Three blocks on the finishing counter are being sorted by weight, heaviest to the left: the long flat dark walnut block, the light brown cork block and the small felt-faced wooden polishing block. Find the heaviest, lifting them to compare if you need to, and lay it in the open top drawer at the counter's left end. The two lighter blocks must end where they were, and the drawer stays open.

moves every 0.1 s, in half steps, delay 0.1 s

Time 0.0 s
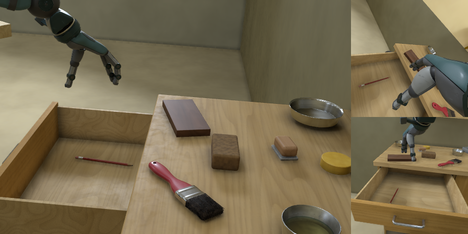C525 R455605521499600501590500544096t515488623i521606624m504606625e353537466

hold
R510500502
R524500506501504502500
R545502511503506500500
R564502516504508502500
R580506518504510502500
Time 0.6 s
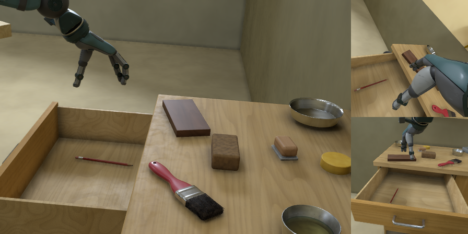C525 R461605522499600502591500541096t515488623i521606624m504606625e357538468

R591510522506512500500
R596514522506512500500
R596516522506510500500
R596520522507510499500
R595524523507510499500
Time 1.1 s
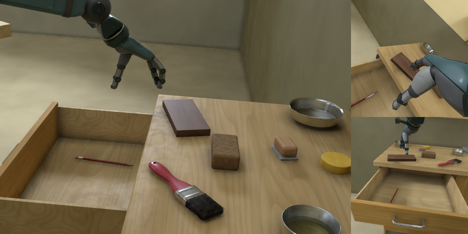C525 R485608528497600506595501532096t515488623i521606624m504606625e378545476

R594528522507510499500
R592530520507510499500
R587530520506508498500
R577530518504508499500
R559524512504506499500
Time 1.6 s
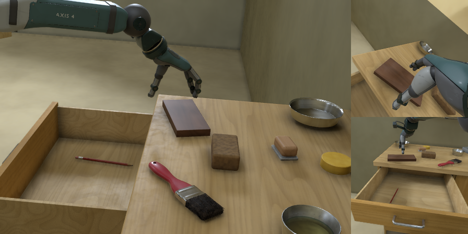C525 R509615534498599511597499523096t515488623i521606624m504606625e399561484

R539518508
R521508506502502499500
R510504502
hold
R500500500
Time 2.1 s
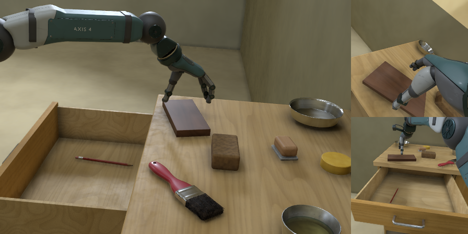C525 R517619536498599513598499521096t515488623i521606624m504606625e408571487

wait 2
R500502500
R499514496
R496530493
R496540493
R498542494
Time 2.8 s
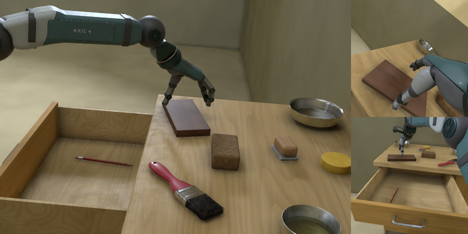C525 R516622535498599513598499521096t515488623i521606624m504606625e407571486

R499536496
R500528497
R500516500
R500508500
hold
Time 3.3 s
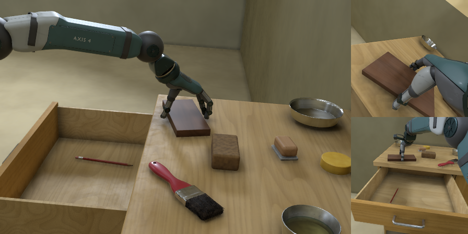C525 R516630535498599513598499520096t515488623i521606624m504606625e407571486

hold
Rt500505501i500495501m500495500
hold
Rt500505501i500493501m500495500
Rt500506500i500495500m500495500
Rt500506500i500495500m500495500
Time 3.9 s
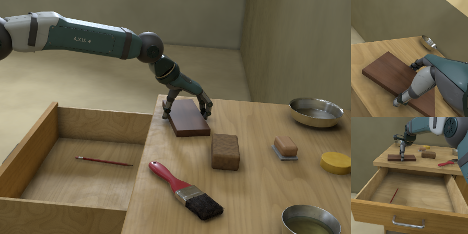C525 R516630535498599513598499520093t515493624i521600625m504602625e407571486

Rt500501500i500501500m500495500
Rt500502500i500500501m500499500
Rt500515502i500491501m500497500
Rt501528501i499482501m500492500
Rt501537499i499476500m500488500
R500496500
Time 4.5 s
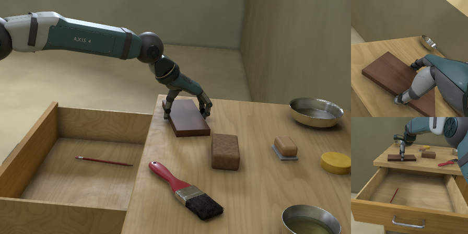C525 R516630535498599513598499520085t515497624i521597625m504597625e407571486

R499484498m500488500
R493468495502500499500
R476458481
R454458466500502500500
R435472450500504500500
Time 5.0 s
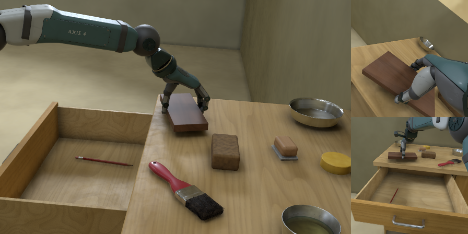C525 R513624532499599513598498520084t515498624i521597625m504597625e405567485

R424488444500504500500
R422496441500504500500
R422498441498504501500
R420498439500506503500
R419500438500506503500
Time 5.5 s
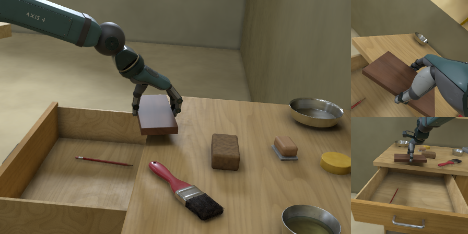C525 R493622517500599513599498516084t515498624i521597625m504597625e386549476

R419498438498506501500
R419500438498506501500
R422512441500508500500
R429528446498508501500
R448548458
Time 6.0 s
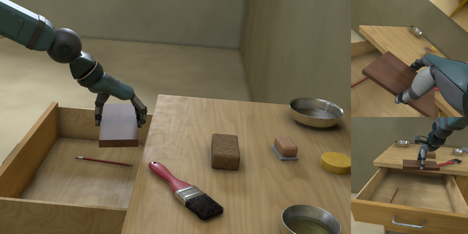C525 R472624502501599514600497509084t515498624i521597625m504597625e366539467

R468562472498504501500
R487554488
R496536495
R499518498
R502506499
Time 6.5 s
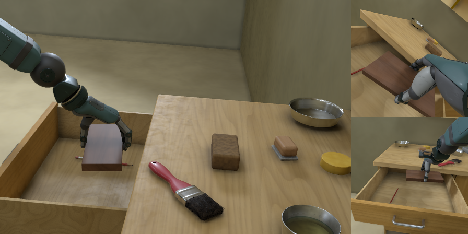C525 R466637497501599513600498507084t515498624i521597625m504597625e364539466

hold
hold
hold
R500518500
R498538501
R498566501
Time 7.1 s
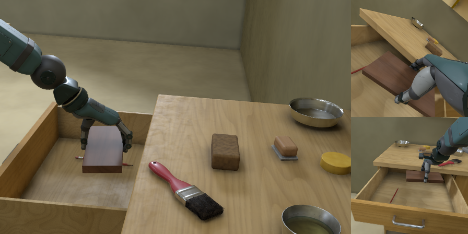C525 R466638497501599513600498507084t515498624i521597625m504597625e365539466

R500584500
R500598500498500501500
R500598500
R499584498
R499562498500500500500
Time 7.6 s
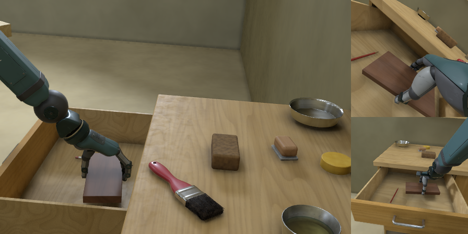C525 R466660497500599513600499508084t515498624i521597625m504597625e379545470

R499540498
R500522500
R500508500
R500502500
hold
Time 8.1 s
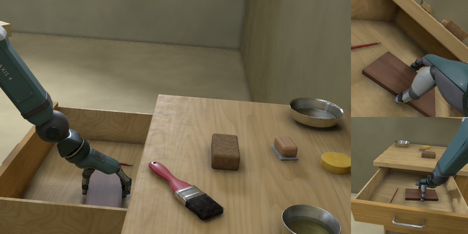C525 R466671497500599513600499508084t515498624i521596625m504597625e386548472

hold
R499504498t501526500i500482501m500491500
Rt500509501i500494501m500497500
Rt500499500i500501500m500501500
Rt500497500i500503500m500503500
Rt500496500i500501501m500505500
Rt500492499i500505500m500509500
Ri500506499m500506500
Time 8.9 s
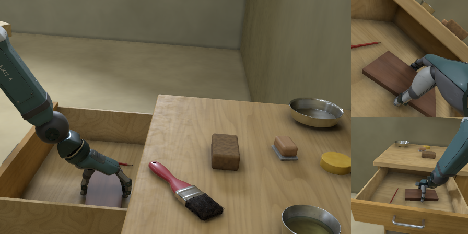C525 R466671497500599513600499508093t515493624i521600625m504602625e387549472

Rt500496499m500504500
hold
Rm501500500
R500496500m500499500
R500482500
R500462500
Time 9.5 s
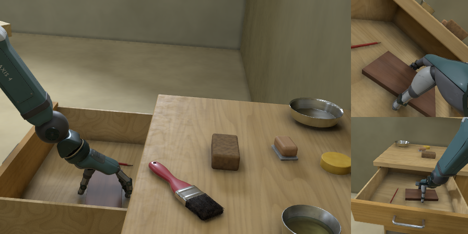C525 R466670497500599513600499508096t515487623i521606624m504606625e387549472

R500438500
R500418500
R500406500
R498398501
R500394500
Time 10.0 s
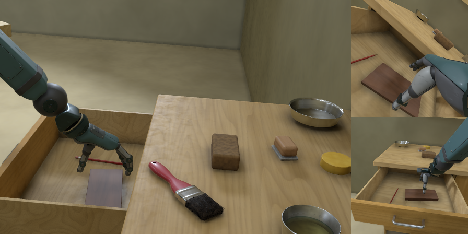C525 R466651497500599513600499508096t515487623i521606624m504606625e375542469

R500394500
R500398500
R498408501
R500432500
R500456500
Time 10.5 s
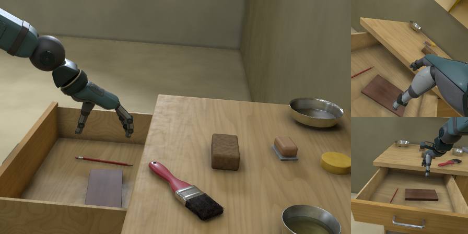C525 R466625497500599513600499508096t515487623i521606624m504606625e360538465

R501478502
hold
R500500500
hold
hold
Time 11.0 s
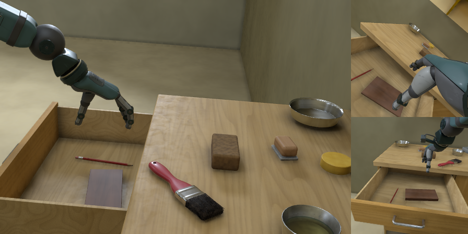C525 R466621497500599513600499508096t515487623i521606624m504606625e357537464

hold
hold
hold
hold
hold
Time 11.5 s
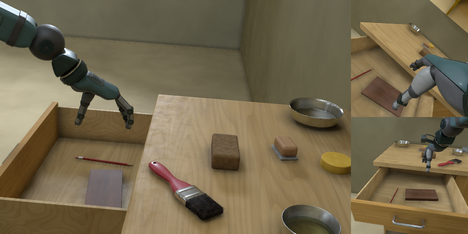C525 R466621497500599513600499508096t515487623i521606624m504606625e357537464

done
